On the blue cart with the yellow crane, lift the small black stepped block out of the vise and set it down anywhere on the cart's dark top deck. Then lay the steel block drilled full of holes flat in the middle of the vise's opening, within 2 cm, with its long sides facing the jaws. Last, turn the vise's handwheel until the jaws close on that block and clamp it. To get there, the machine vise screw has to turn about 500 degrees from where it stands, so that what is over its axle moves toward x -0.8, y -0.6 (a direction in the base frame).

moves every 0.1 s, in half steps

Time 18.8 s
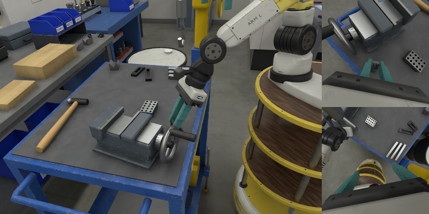C535 R544549464500600500451500587110e621496503 L503627402457589487471500596025e609520414

L503522503498502499523
hold
L506508500
hold
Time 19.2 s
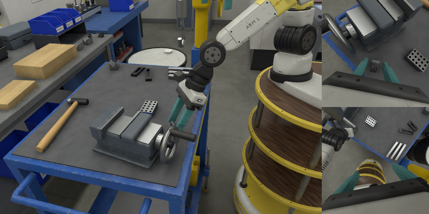C535 R544549464500600500451500587110e622496503 L503629402457589487471500596048e607521415

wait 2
L502498501
L504494501
L511480504
L520462505500502500540
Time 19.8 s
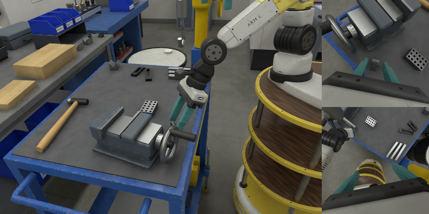C535 R544549464500600500451500587110e622496503 L504628402457589487471500596048e608519415

L527454507501514496540
L528454510503524491540
L521466507504526489540
L509484512504524489540
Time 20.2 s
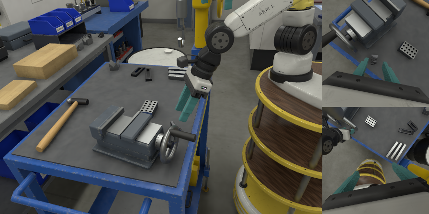C535 R544549464500600500451500587110e621496503 L509619404460591494485500599048e615516409

L490500528504524499540
L473508546506524513540
L466510556507524523540
L463512559507522530521
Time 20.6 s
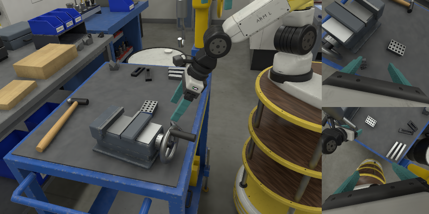C535 R544549464500600500451500587110e622496503 L504620413454589505504496600088e613518405

L461512563505520534500
L459510562503520533500
L459510562501520534500
L463510557501518534500
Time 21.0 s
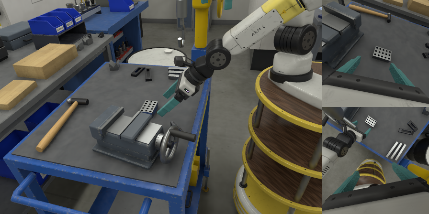C535 R544549464500600500451500587110e622496503 L493623428434573516522498598098e610521404

L473506548501514528500
L482504534502510520500
L492502518
L499498504501502504500
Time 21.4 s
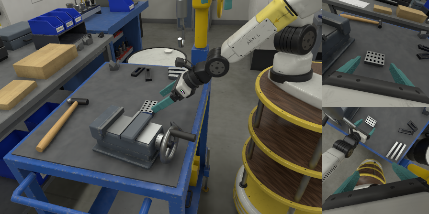C535 R544549464500600500451500587110e622496503 L490624434427565521528500596098e606524405

hold
hold
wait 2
L502500501
L500500500
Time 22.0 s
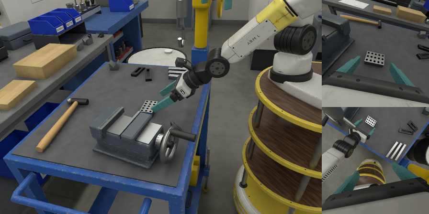C535 R544549464500600500451500587110e622496503 L489624434426564521528500596098e606524405

hold
hold
hold
L486510504
L470524508
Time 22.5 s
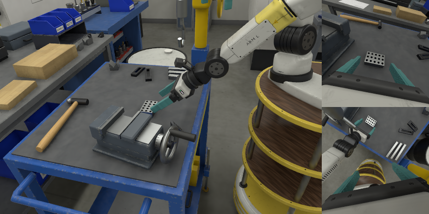C535 R544549464500600500451500587110e622496503 L488625435426564521528500596098e605525405

L463534510
L462534512
L469526510
L481516506
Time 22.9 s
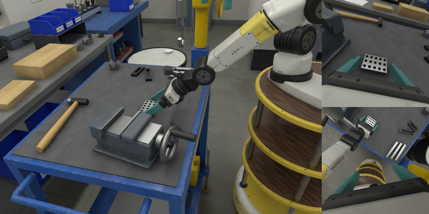C535 R544549464500600500451500587110e622496503 L479633437427564521528500596098e597534407

L493506502
L500500500
hold
L503498499500500500460
L503498499500500500460
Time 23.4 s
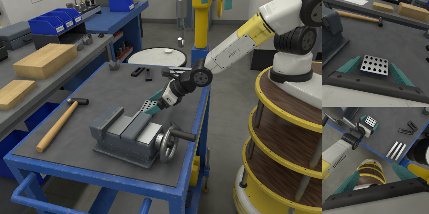C535 R544549464500600500451500587110e622496503 L478634437426564521528500596098e596535407

L503498499500500500460
hold
L502498501500500500460
L502498501500500500490
L502498501500500500490
L503498499500500500490
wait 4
L503486499501500503500
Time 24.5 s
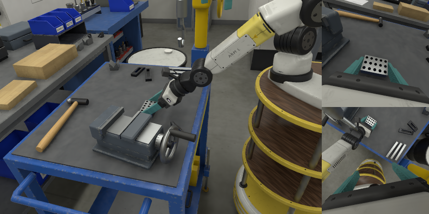C535 R544549464500600500451500587110e622496503 L478634437426564521528500596076e596535407

L503474499502498507500
L500464494502498518500
L502462488503498527500
L502462482505498534500
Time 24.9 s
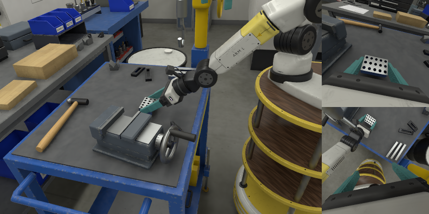C535 R544549464500600500451500587110e622496503 L478629436421558521527501596076e598532407

L503464480506498536500
L501466479506498536500
L500464477505500535500
L498452470505506534500
